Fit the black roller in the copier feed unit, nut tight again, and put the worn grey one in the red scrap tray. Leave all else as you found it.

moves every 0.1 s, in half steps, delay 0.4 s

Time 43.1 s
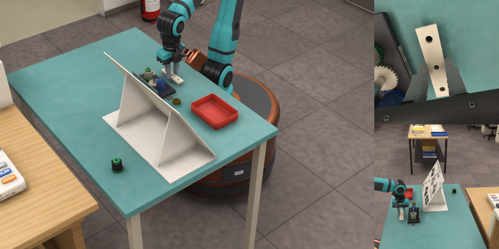C540 R483801684500600500579500561025

hold
R501498503500500500516
hold
hold
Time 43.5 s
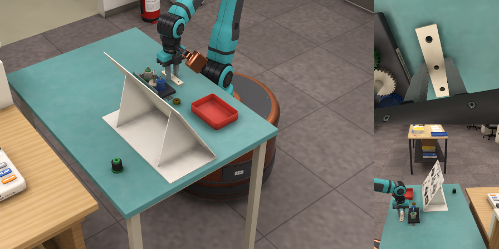C540 R483803684500600500579500561025

hold
hold
hold
R500484500500502500500
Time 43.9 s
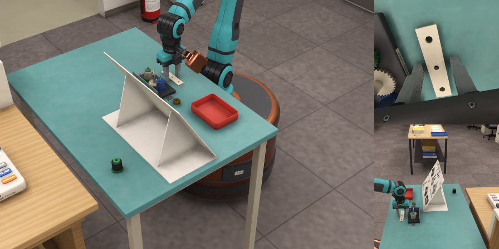C540 R483803684500600500579500561041

R500470500497506501500
R501460498493518500500
R501460498487530501500
R499460497484538502500
R499460497483542503500
R498456496483542503500
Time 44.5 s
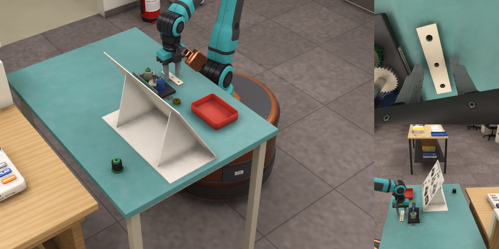C540 R483800684500600499580501560041

R497456498483542503500
R494456498483542503500
R493460500482542502500
R491464499482542502500
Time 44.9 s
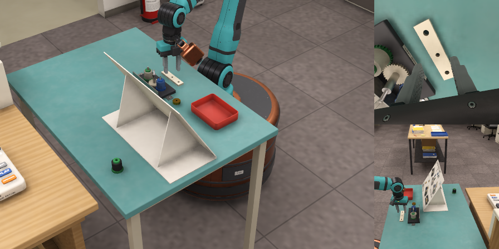C540 R483793683498600490592506539041

R487470498482544502500
R484476499483544503500
R481480499483544503500
R478484500483542503500
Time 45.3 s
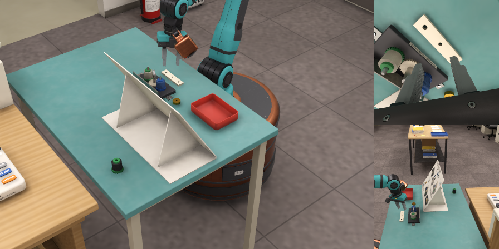C540 R482785683493598481599510514041

R476488500481542504500
R472496503482542505500
R469500503483542503500
R463506504483542503500
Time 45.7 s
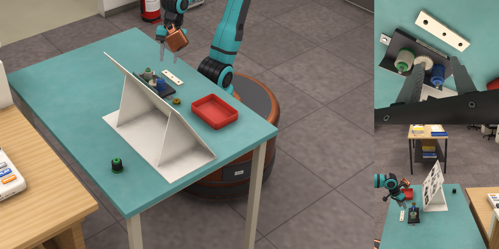C540 R479781682486595474598511486041

R460508502482542502500
R460510502483544503500
R461512500483544503500
R465516498483542503500
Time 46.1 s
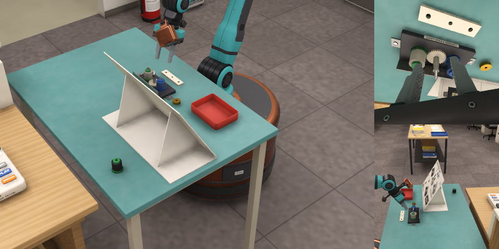C540 R475781682478593469592510463041

R469522496483540503500
R476526493486534503500
R479530488489526502500
R478538485493516503500
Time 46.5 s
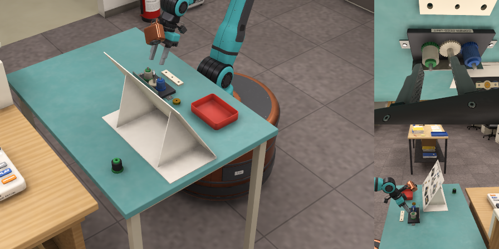C540 R468782683468589467579506439041

R477542484
R480540487
R485532490
R492518494
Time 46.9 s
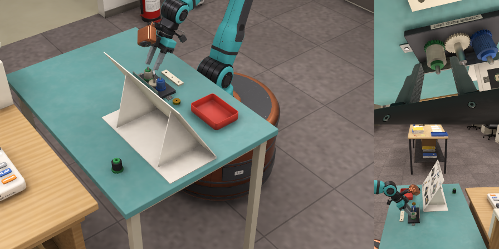C540 R462788681460585467563500422041

R497506498
hold
R500498500500500500479
hold
